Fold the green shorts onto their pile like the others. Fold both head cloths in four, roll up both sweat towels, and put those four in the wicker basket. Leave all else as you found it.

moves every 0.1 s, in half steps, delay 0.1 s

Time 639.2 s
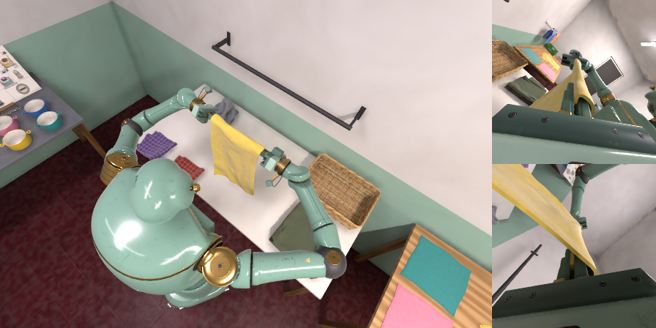C559 R515688384424500565450436441004e570682278 L488687406577500436451436441003e383718422

R501516503473500522500 L501516503475500523500
R501516503473500522500 L501518503473500522500
R500520504473500522500 L501520503473500522500e497508496
R500520504473500522500 L501520503473500522500
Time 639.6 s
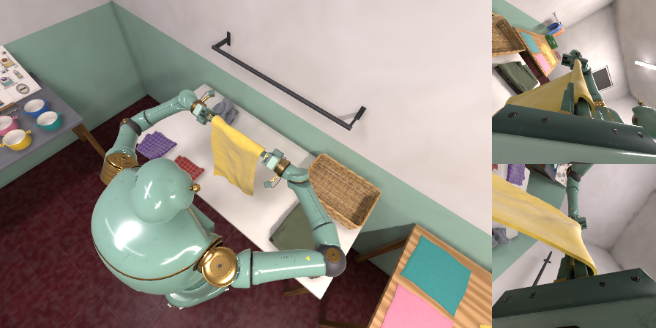C559 R515692385424500565463418457004e570682279 L489691406577500436464418456003e382719422

R502520505473500522500 L501520503474500520500
R503522504473500522500 L500522504473500522500
R501524503476500521500 L502524505473500522500
R500524504476500521500 L502524505473500522500
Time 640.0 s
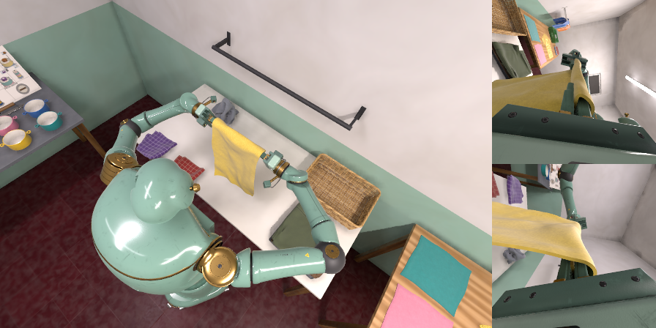C559 R515698386424500565479406474004e570682281 L489696408577500436478406475003e381719421

R502524505473500522500 L503524504473500522500e491484504
R502524505473500522500 L502524505473500522500e483462512
R502524505473500522500 L501524507475500523500e484452514
R502524505473500522500 L499524506475498523500e487454512
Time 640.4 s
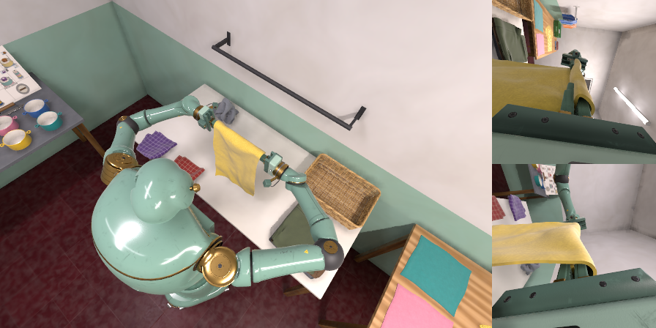C559 R516703387424500564496400495004e570683283 L490702409577500436495400495003e379713423

R502524505473500522500 L500524504473498522500e492456512
R502524505474500520500 L502524505473500522500e499460511
R502522505474500520500 L501524507473500522500e504460511
R503522504473500522500 L502522505473500522500e506460510
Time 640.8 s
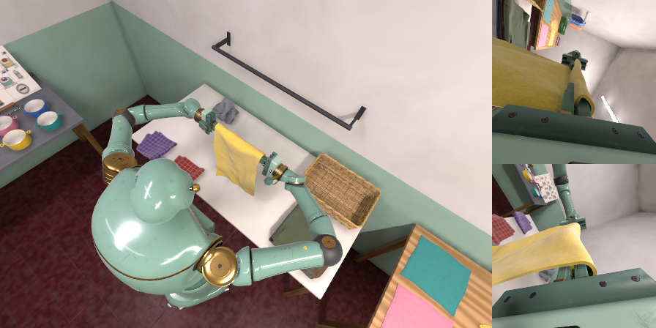C559 R516709389423500564512402515004e569683286 L490708410577500436512402515003e378704425

R503522504475500523500 L500522504473500522500e509460509
R503520504475500523500 L501520503475500523500e513460509
R500520504473500522500 L501520503475500523500e512456508
R501518503473500522500 L501518503473500522500e514458507
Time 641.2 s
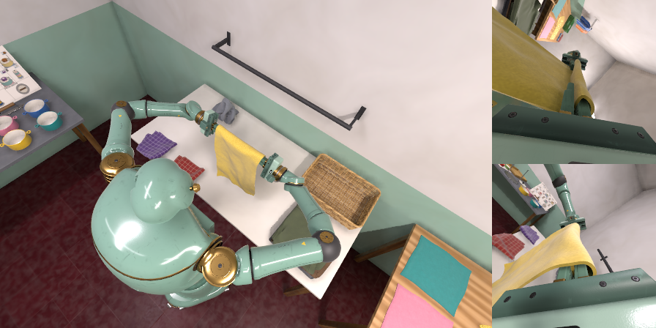C559 R517713390423500564529411534004e569684289 L491712411577500436529411534003e381695427

R501516503474500520500 L500516504473500522500e517460506
R501514503473500522500 L501516503473500522500e526456506
R501512503473500522500 L502514501473500522500e527454505
R502508501473500522500 L502510501473500522500e528454503
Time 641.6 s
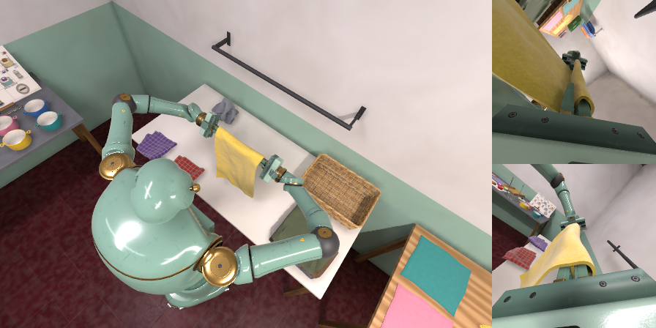C559 R517717391423500564543426551004e568683292 L491716412577500436543426552003e386685429

R500508500474500520500 L499508502473500522500e530454502
R499504502480500517500e495484513 L500504500479500519500e526458502
R500504500485500512500 L500502500487500513500e519474498
Re497488505 L498502499493500505500
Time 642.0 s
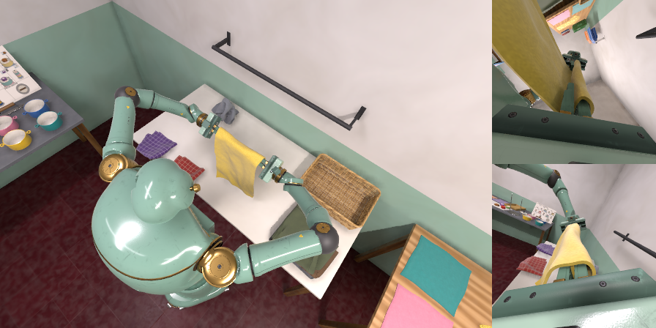C559 R517718391423500564552440562004e568681294 L491717412577500436551440562003e390678429

L498500499497500501500
hold
hold
hold
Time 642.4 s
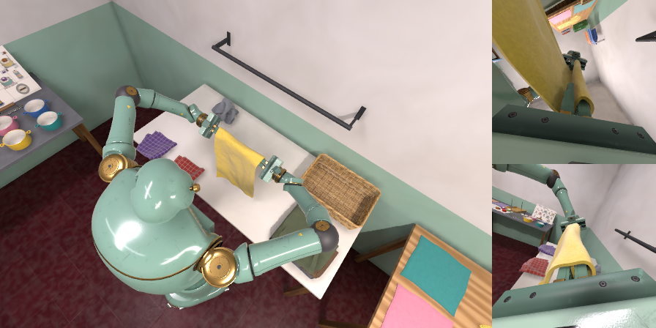C559 R517718391423500564552442563004e567680295 L491717412577500436552442563003e391677429

hold
hold
hold
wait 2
B503502500
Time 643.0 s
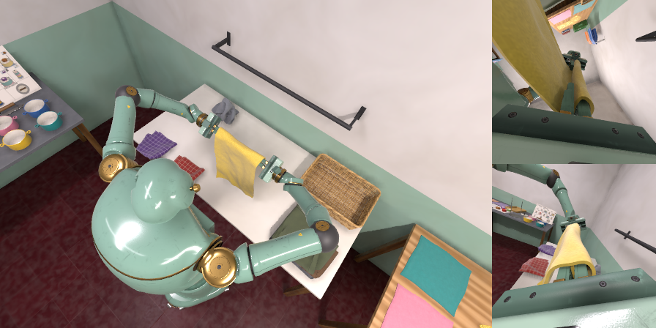C559 R517718391423500564552442563004e567680295 L491717412577500436552442563003e391677429

B507504500
B511506500
B515509500
B518511500
